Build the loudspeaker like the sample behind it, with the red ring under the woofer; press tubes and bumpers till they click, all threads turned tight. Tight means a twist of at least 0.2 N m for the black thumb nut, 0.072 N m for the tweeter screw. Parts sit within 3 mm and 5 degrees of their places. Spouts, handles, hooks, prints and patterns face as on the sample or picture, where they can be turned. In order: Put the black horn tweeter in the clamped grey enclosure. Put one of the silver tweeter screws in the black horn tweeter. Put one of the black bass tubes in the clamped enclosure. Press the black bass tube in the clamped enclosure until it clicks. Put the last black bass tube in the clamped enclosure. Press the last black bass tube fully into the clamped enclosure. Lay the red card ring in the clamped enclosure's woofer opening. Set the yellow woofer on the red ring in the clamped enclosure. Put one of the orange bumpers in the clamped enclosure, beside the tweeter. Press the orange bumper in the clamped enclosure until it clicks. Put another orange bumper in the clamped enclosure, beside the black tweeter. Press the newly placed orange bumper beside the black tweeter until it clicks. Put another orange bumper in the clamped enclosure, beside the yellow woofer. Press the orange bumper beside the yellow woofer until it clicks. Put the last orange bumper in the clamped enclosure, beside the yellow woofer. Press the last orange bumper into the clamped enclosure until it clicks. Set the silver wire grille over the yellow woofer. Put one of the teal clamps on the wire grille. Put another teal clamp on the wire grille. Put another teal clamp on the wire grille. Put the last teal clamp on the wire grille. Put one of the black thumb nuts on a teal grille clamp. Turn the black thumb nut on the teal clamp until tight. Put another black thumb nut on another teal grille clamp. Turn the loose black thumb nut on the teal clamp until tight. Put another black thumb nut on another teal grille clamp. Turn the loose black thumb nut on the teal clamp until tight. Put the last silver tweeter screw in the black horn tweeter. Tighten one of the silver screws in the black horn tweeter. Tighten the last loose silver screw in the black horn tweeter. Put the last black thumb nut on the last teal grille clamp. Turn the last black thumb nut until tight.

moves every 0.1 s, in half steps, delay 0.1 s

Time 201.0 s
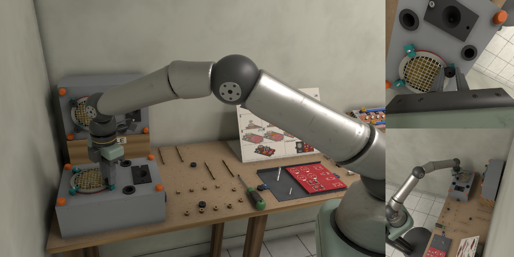C527 R445630422500600500569500427023e524541390

R500500500500604500500
R500500500500604500500
R500500500500596500510
R500500500500558500506
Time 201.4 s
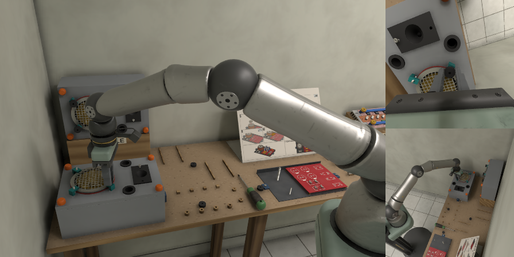C527 R445630421500600500496500400023e523542386

R499500501500518500500
hold
R500500500500492500500
R501500499500456500500
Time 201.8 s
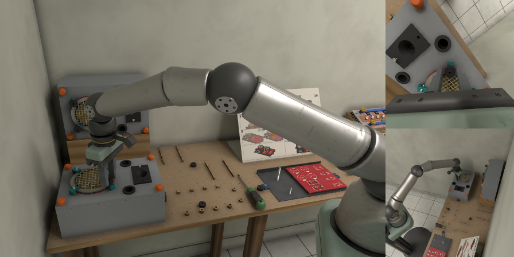C527 R445630422500600500471500404029e522543384

R500500500500416500500
R500500500500398500500
R500498500500396500500
R500498500500396500500
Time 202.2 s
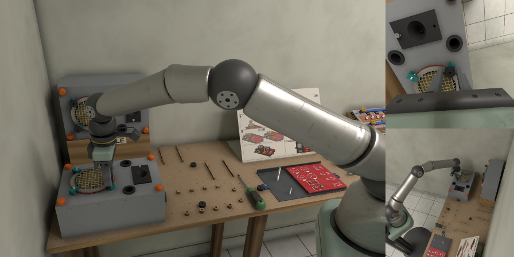C527 R445630421500600500533500406029e524542388

R499500501500396500500
R500500500500396500500
R501500499500396500500
R500500500500396500500
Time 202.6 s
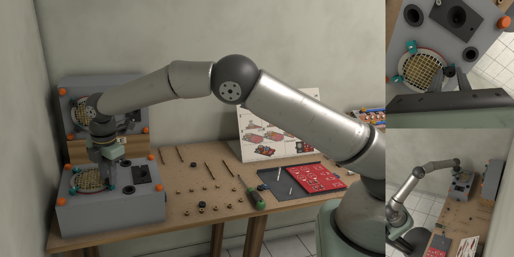C527 R445630422500600500586500450029e525541392

R500500500500396500500
R500500500500396500500
R500500500500396500500
R499500501500396500500
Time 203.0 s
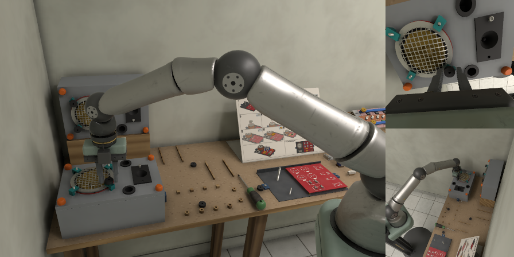C527 R445630421500600500596500528029e526540396

R500500500500396500500
R501500499500396500500
R500500500500396500500
R500500500501396499500
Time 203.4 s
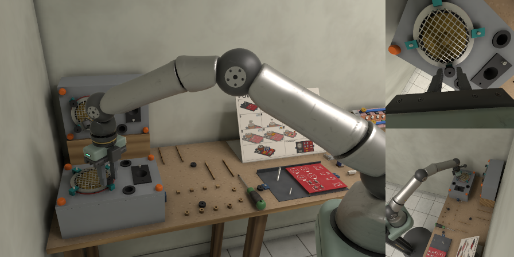C527 R445630421499600500537500593029e528540403

R500500500501396499500
R500500500499396499500
R501500501499396499500
R501502501500396500500
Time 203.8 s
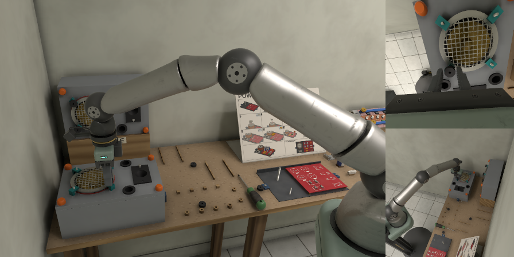C527 R445630421500600500468500595029e529541406

R500500500500396500500
R500500500500396500500e508510526
R499500499500396500500
R500500500500396500500
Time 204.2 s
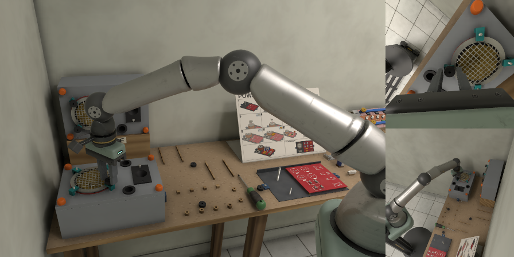C527 R445630422500600500409500542029e530543411

R500500500500396500500
R500500500500396500500
R500500500500396500500
R500500500500396500500
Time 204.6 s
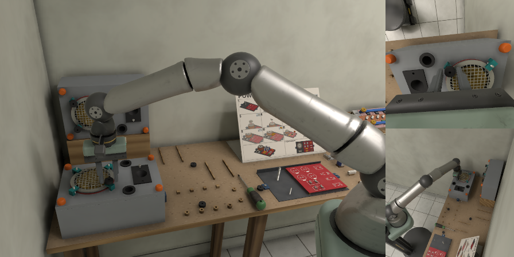C527 R445630422500600500411500454029e531545416

R500502500500396500500
R500502500500398500500
R500500500500404500500
R500498500499440499500
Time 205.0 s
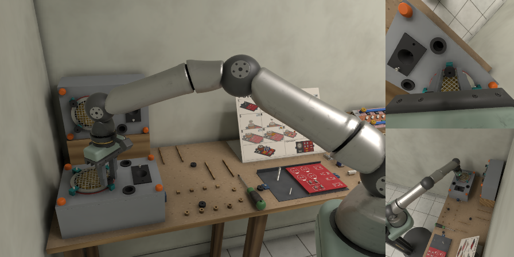C527 R445630422500600501470500405029e532547420

hold
R500502500500498500500
hold
R500500500500500500470
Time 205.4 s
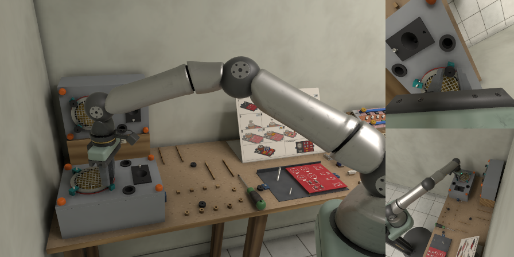C527 R445630421500600500487500401029e532548420

hold
hold
hold
R500500500500508500500
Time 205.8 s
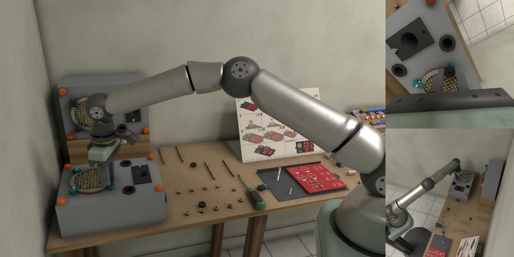C527 R445630421500600500487500401024e532548420

R500500500500546500500
R500500500500584500500
R500500500500600500500
R500500500500604500500e499490490
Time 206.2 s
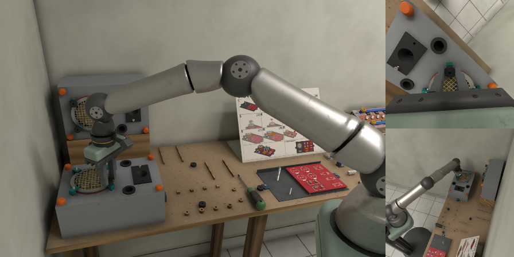C527 R445630421500600500438500422024e531546418

R500500500501604501500
R500500500500604500500
R500500500500604500500
R500500500500604500500
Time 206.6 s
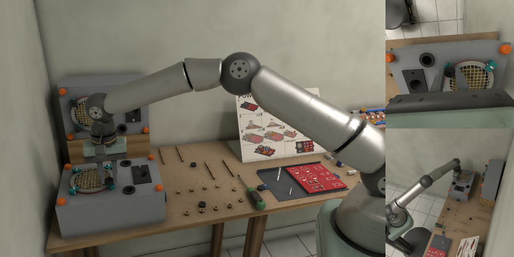C527 R445630421500600500400500491024e531544414

R501500501500604500500
R501500501500604500500
R501500501500606500500
R500500500501604499500
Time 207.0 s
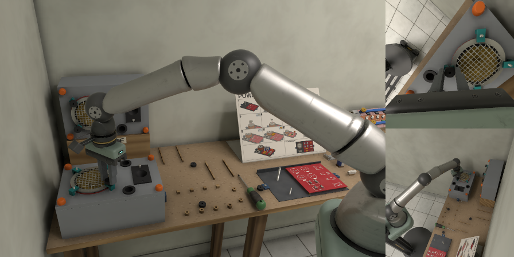C527 R445630421500600499425500566024e530542410

R501500501501604499500
R501500501500604500500
R501500501500604500500
R501500501501604499500
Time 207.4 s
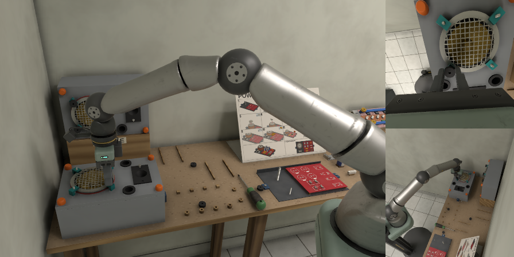C527 R445630421500600500495500600024e528540405

R500500500501604499500
R500500500500604500500
R500500500500604500500
R501500501501604499500
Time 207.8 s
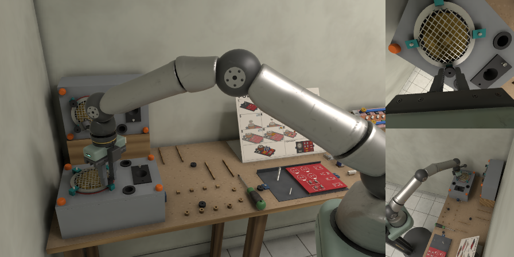C527 R445630421500600500569500572024e527540400

R500500500500604500500
R500500500500604500500
R500500500501604499500
R500500500501604499500
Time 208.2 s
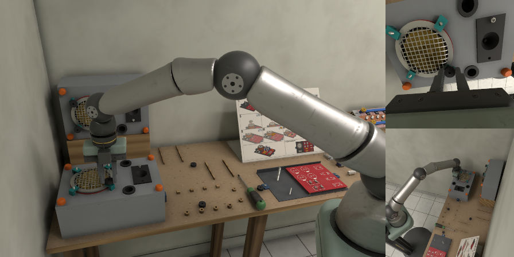C527 R445630421500600500599500510024e526540396

R500500500500604500500e496502484
R500500500500604500500
R500500500500604500500
R500500500500604500500
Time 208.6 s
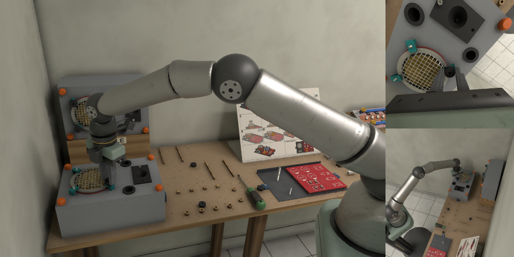C527 R445630421500600500569500428024e524541390

R500500500500604500500
R500500500500604500500
R500500500500604500500
R500500500500598500510
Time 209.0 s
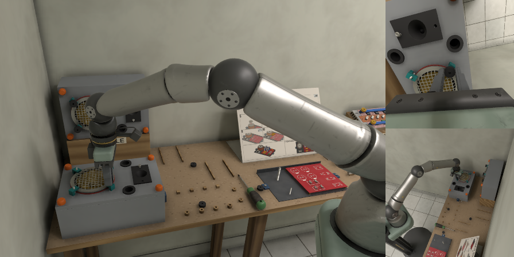C527 R445630421500600500496500400024e523542385

R500500500500560500506
hold
hold
hold
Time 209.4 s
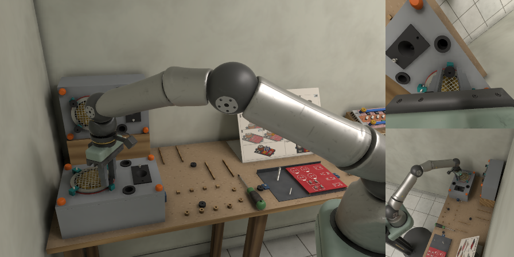C527 R445630421500600500470500405030e522543384

hold
R500500500500456500500
R500500500500412500500
R500500500500396500500
R500500500500396500500
